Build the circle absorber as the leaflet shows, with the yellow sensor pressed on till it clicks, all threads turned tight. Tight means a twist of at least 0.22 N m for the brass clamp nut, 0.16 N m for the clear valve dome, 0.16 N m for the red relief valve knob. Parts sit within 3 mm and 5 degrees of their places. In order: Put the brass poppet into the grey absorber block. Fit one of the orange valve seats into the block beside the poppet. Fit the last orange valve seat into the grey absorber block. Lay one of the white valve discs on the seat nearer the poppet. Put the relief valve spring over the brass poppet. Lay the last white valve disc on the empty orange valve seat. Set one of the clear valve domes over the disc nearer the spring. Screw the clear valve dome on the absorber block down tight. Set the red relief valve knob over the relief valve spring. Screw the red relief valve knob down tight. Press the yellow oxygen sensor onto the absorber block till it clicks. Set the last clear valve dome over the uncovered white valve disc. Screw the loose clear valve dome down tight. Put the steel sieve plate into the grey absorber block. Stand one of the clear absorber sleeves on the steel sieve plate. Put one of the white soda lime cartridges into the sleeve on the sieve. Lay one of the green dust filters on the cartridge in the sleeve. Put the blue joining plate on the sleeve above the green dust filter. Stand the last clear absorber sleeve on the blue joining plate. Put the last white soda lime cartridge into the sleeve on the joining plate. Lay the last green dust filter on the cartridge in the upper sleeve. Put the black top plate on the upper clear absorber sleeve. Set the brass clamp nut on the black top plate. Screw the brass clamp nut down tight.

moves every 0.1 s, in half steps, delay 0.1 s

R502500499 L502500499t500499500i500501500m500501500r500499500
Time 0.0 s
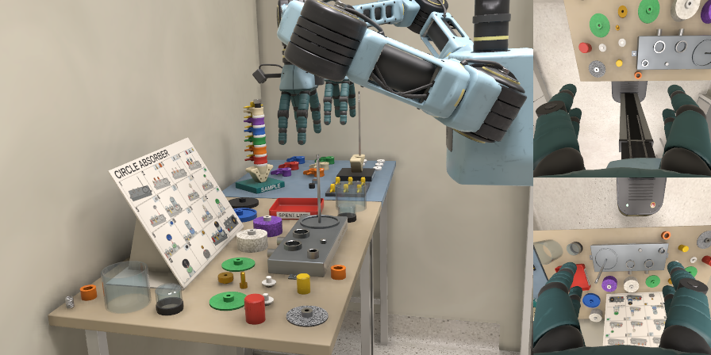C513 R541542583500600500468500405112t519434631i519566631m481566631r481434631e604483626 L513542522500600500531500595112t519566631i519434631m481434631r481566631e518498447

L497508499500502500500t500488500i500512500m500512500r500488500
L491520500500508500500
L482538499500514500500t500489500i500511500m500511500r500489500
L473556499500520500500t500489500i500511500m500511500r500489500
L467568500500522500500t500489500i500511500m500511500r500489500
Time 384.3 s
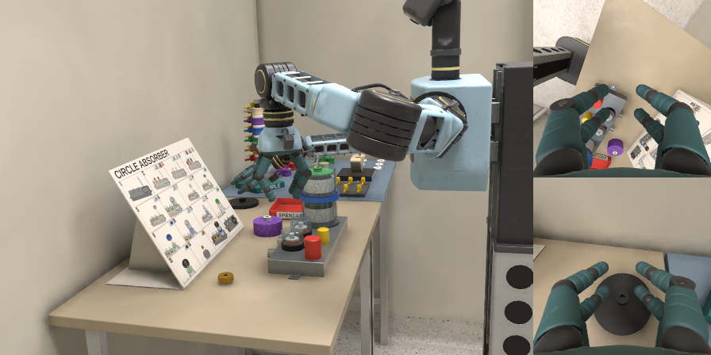C513 R473608691416553513515500599034t519475631i519525631m481525631r481475631e595573683 L502571519501600500402501481033t519525631i519476631m481475631r481525631e540530454

hold
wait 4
R503498501 L503500501
hold
hold
hold
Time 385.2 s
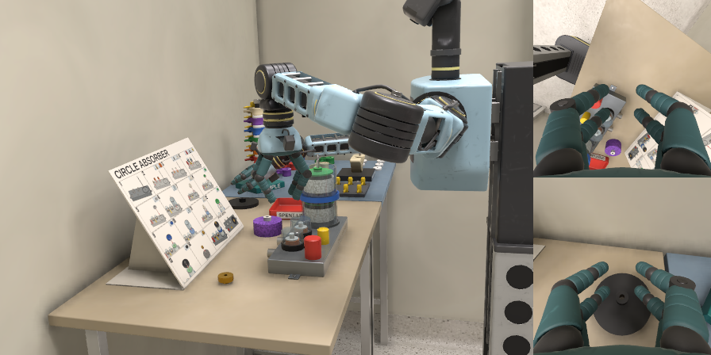C513 R473608691416553513515500599034t519475631i519525631m481525631r481475631e595573683 L502571519501600500402500481033t519525631i519476631m481475631r481525631e540530454

R502508499
R502518499499500503500
R501530497
R502534499
R502532499
R504526498
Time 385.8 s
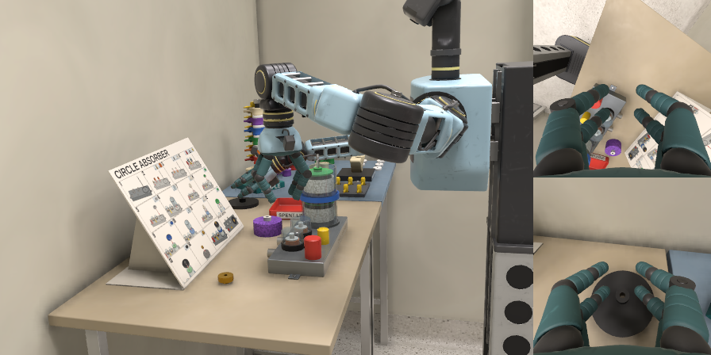C513 R472612691416553512515500599034t519475631i519525631m481525631r481475631e595575682 L502571519501600500402500481033t519525631i519476631m481475631r481525631e540530454

hold
hold
R502500499
Rt500506500i500495500m500495500r500505500
hold
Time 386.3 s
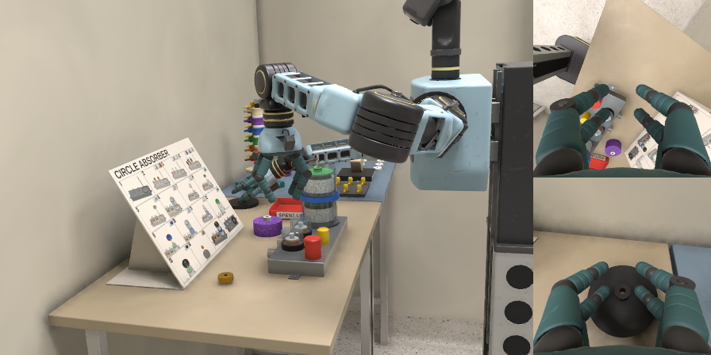C513 R473616690416553512515500599032t519476631i519525631m481525631r481476631e595576681 L502571519501600500402500481033t519525631i519476631m481475631r481525631e540530454

Rt500506500i500495500r500505500
Rt500506500i500495500m500495500r500505500
Rt500506500i500495500m500495500r500505500
Rt500506500i500495500m500495500r500505500
Rt500506500i500495500m500495500r500505500
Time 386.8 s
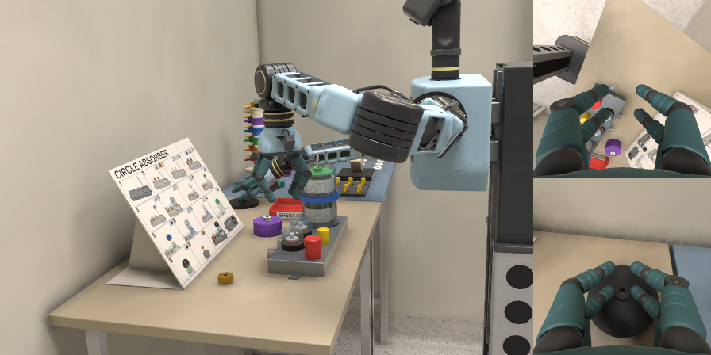C513 R473616690416553512515500599016t519485631i519518631m481518631r481482631e595576681 L502571519501600500402500481033t519525631i519476631m481475631r481525631e540530454

Rt500506500i500495500m500501500r500500499
Rt500506500i500495500m500501500r500500499
Rt500506499i500495500
Ri500495500
Ri500495500r500499500
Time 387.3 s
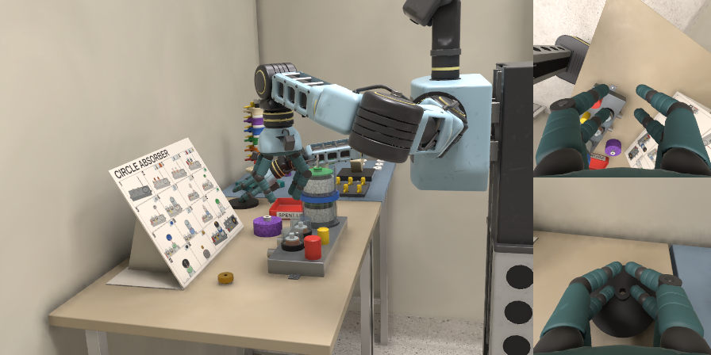C513 R473616690416553512515500599001t519494631i519511631m481519632r481482631e595576681 L502571519501600500402500481033t519525631i519476631m481475631r481525631e540530454

Ri500495500
Rt499500500m500498499
Rt500503499i500495498m500493498r500505499
hold
hold
hold
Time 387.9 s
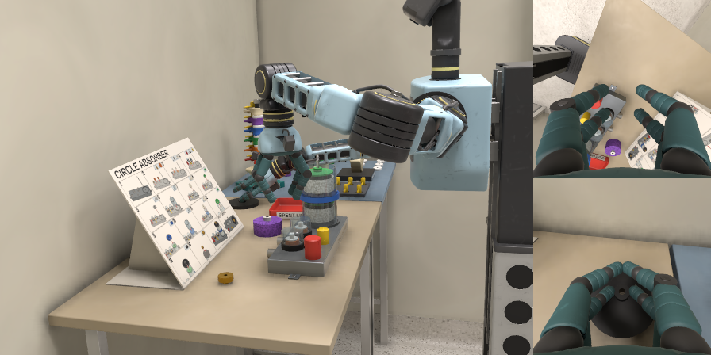C513 R473616690416553512515500599000t519495631i519507631m481517631r481482631e595576681 L502571519501600500402500481033t519525631i519476631m481475631r481525631e540530454

Ri500496498
R502496499
R502494499
R502488499
R503484501
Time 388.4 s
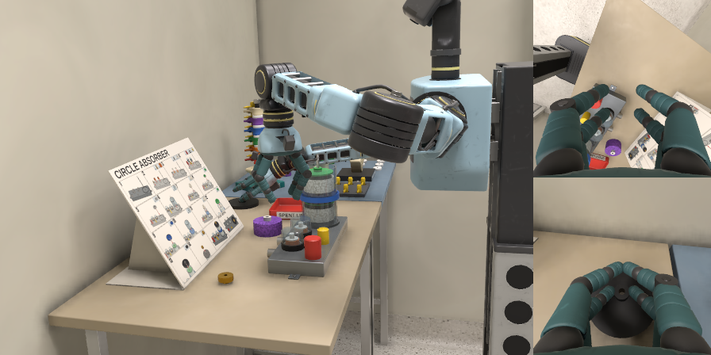C513 R473616690416553512515500599000t519495631i519508631m481516631r481482631e595576681 L502571519501600500402500481033t519525631i519476631m481475631r481525631e540530454

R503478501
R502474499
R502472499
R502474499
R502480499
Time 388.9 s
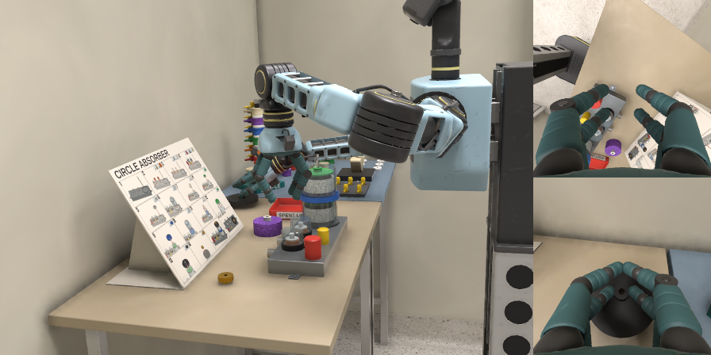C513 R473611691416553512515500599000t519495631i519508631m481516631r481482631e595574682 L502571519501600500402500481033t519525631i519476631m481475631r481525631e540530454

R502484499i500496498
hold
hold
Rt500502499
hold
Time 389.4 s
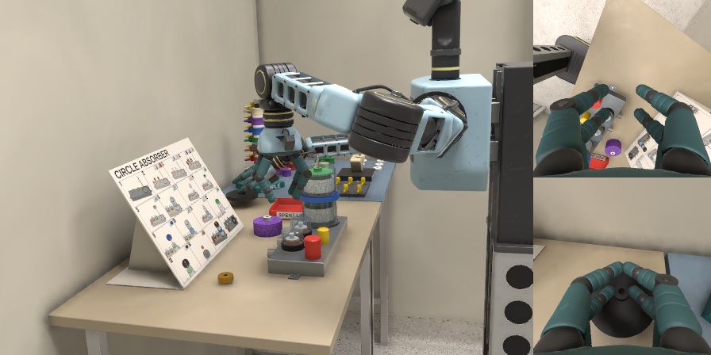C513 R472609691416553512515500599000t519495631i519508631m481516631r481482631e595574682 L502571519501600500402500481033t519525631i519476631m481475631r481525631e540530454

hold
R509476491500494500500
R516452482500484500500
R531424462500474500500
R544410442500464500500i500497498
R553404425500460500500
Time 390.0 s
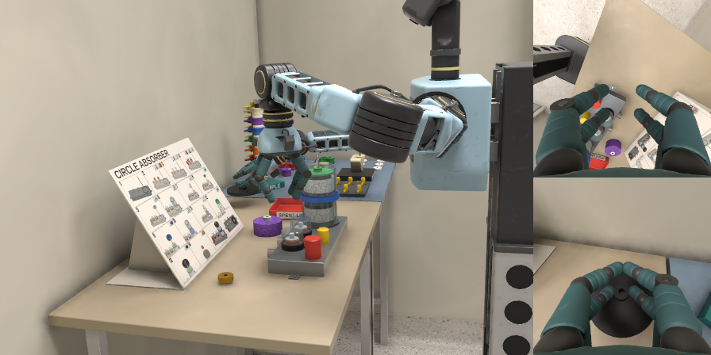C513 R475601687415553505506500600000t519495631i519508631m481516631r481482631e600568686 L502571519501600500402501481033t519525631i519476631m481475631r481525631e540530454

R558406416500456500500
R562410410499456498500
R563412407499454498500
R564416404499454498500
R566420404500454500500
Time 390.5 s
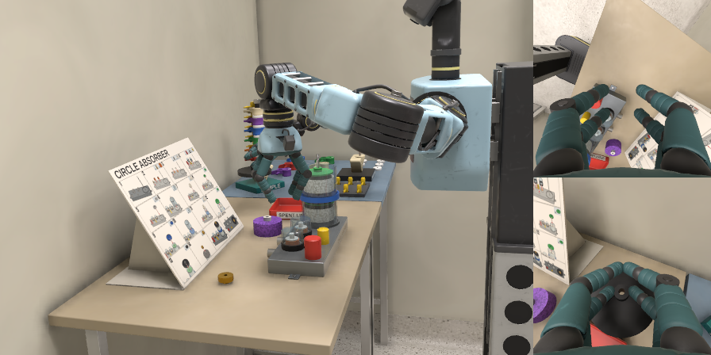C513 R485584671417553482479500598000t519495631i519508630m481516631r481482631e607559690 L502571519501600500402501481033t519525631i519476631m481475631r481525631e540530454

R567422403500454500500
R568426400500454500500
R568430398500454500500
R569434396498456501500
R570440395498456501500
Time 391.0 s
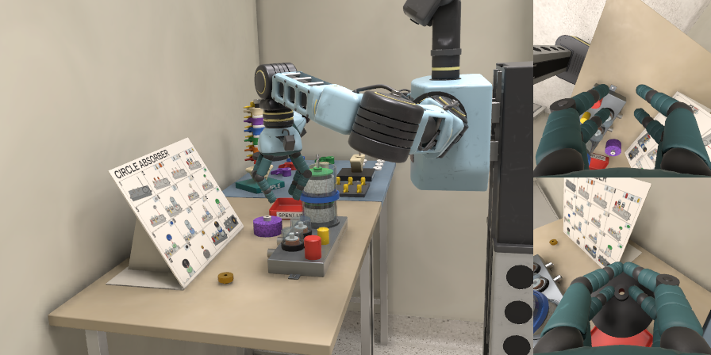C513 R500567648428553455447500585000t519495631i519508630m481516631r481482631e612552692 L502571519501600500402501481033t519525631i519476631m481475631r481525631e540530454

R571444392499454498500e487490501
R573448391499454498500e480496500
R574452389499454498500
R576460388500454500500
R574468389500456500500
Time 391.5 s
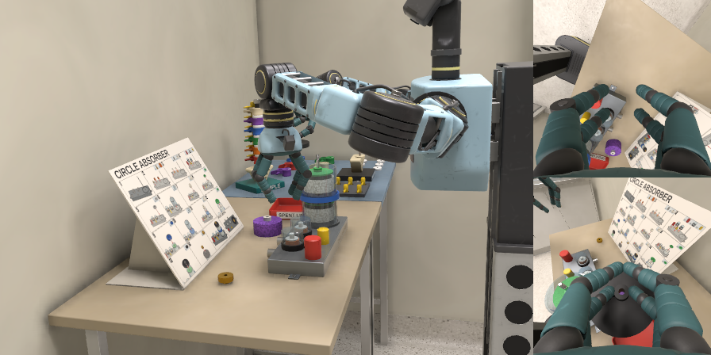C513 R514556625445554435424500565000t519495631i519508630m481516631r481482631e609551692 L502571519501600500402500481033t519525631i519476631m481475631r481525631e540530454

R569482397500460500500
R560496411498464501500
R541516437498472501500
R527528463498480501500
R513526485
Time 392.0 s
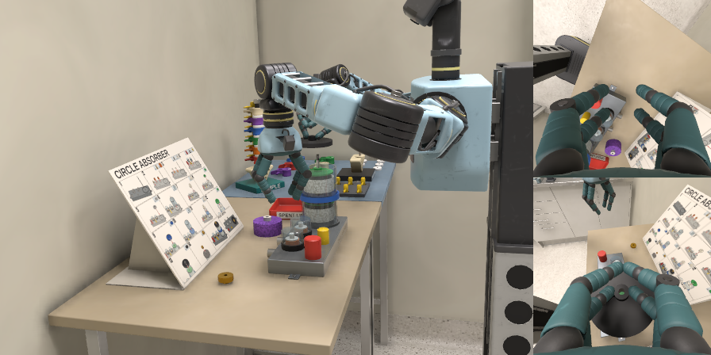C513 R526555606463553424410500543000t519495631i519508630m481516631r481482631e603555691 L502571518501600500402500481033t519525631i519476631m481475631r481525631e540530454

R508514494 L503498501
Ri500496499
hold
hold
R503500501501500497500
R503500501503500497500
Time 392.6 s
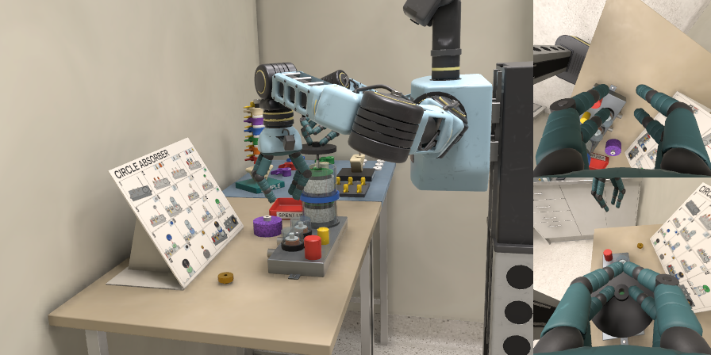C513 R527557605466553422409500541000t519495631i519508631m481516631r481482631e603556691 L502571519501600500402500481033t519525631i519476631m481475631r481525631e540530454

R505502502504500494500
R505504502i500496498
R505508502503500497500
R504510500
R504512500
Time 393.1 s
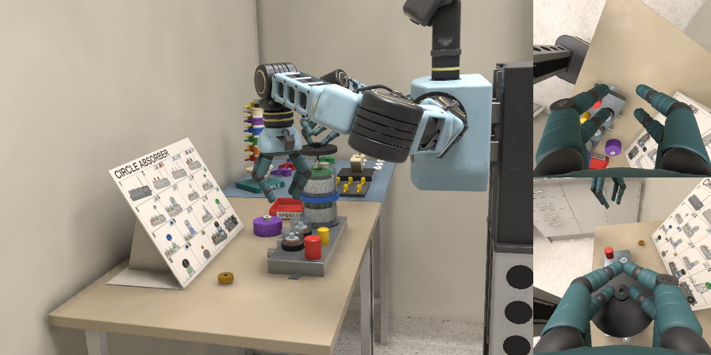C513 R528558605467555423409502541000t519495631i519508631m481516631r481482631e602556691 L502571519501600500402500481033t519525631i519476631m481475631r481525631e540530454

R502512499
R503512501
R502512499
R503514501
R502512499
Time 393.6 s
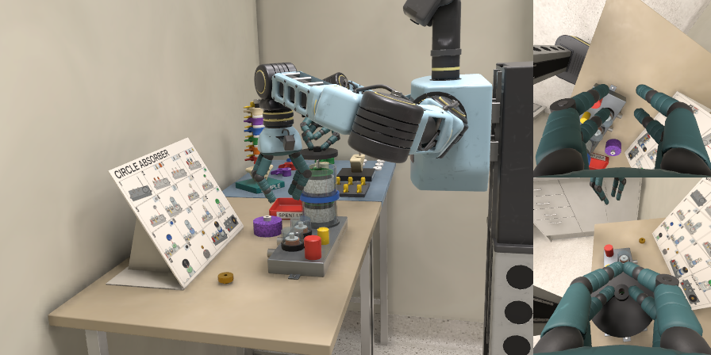C513 R528561605468556424409502541000t519495631i519508631m481516631r481482631e603556691 L502571519501600500402500481033t519525631i519476631m481475631r481525631e540530454

R503512501
R503512501
R503514501
R502512499
R502512499
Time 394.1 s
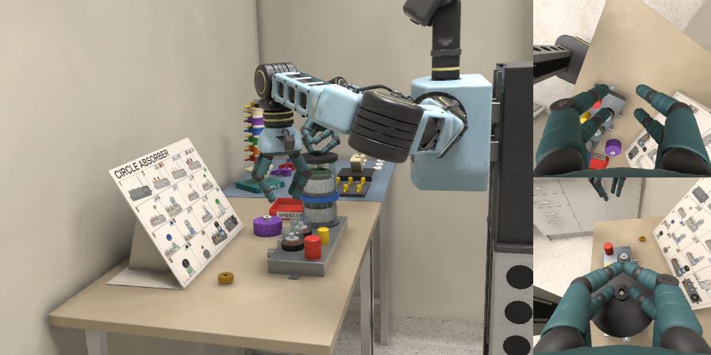C513 R528564605468556424409502540000t519495631i519508631m481516631r481482631e604557691 L502571519501600500402500481033t519525631i519476631m481475631r481525631e540530454

R502512499
R503512501
R503512501
R503512501
R504512500
